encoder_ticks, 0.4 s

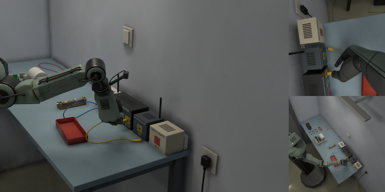R joints -43 22 91 17 -97 104, 449 491 101, -34 77 -54, 42 -39 -82, 7, tips 20 38 149, 21 74 150, 8 52 90, -13 48 80. Torso joints 677. Base. Camera 1461 -546 747, -61 71 -36, 75 66 4
1560,2295,3079,2244,947,3237,7,20,38,149,21,74,150,8,52,90,-13,48,80,677,0,0,2048

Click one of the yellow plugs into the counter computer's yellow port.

1506,2285,3106,2134,957,3202,8,20,37,149,21,75,150,8,52,90,-13,49,79,677,0,0,2048
